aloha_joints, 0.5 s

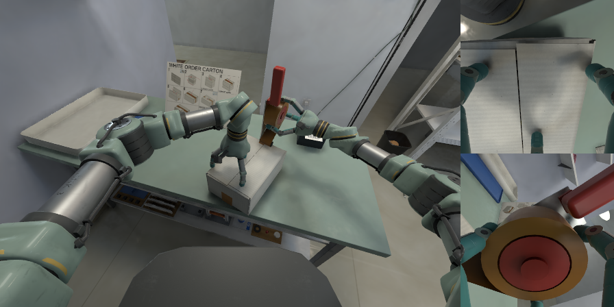R joints 61 44 -71 69 -14 37 121, 700 -180 240, 60 80 0, 67 -50 55, 98, tips 0 -60 146, 47 29 146, -49 28 147. L joints 80 6 -84 78 -142 118 115, 524 -11 130, 1 7 -100, 11 99 7, 130, tips 0 73 147, 64 -37 147, -63 -37 146. Torso joints 398. Base. Head 0 46. Camera 106 -2 634, 69 0 -72, 0 -100 0
[1.395, 0.113, -1.468, 1.367, -2.483, 2.061, 2.003, 0.91, 0.000, 0.073, 0.147, 0.064, -0.037, 0.147, -0.063, -0.037, 0.146, 1.065, 0.763, -1.233, 1.202, -0.239, 0.637, 2.106, 0.69, 0.000, -0.060, 0.146, 0.047, 0.029, 0.146, -0.049, 0.028, 0.147, 0.398, 0.000, 0.000, 0.000, -0.001, 0.800]

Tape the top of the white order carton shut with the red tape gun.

[1.394, 0.102, -1.488, 1.346, -2.493, 2.060, 1.998, 0.81, 0.000, 0.073, 0.147, 0.052, -0.033, 0.148, -0.056, -0.034, 0.148, 0.944, 0.836, -1.182, 1.549, -0.154, 0.342, 2.131, 0.59, 0.000, -0.022, 0.140, 0.002, 0.001, 0.130, -0.003, -0.003, 0.130, 0.398, 0.000, 0.000, 0.000, 0.002, 0.800]
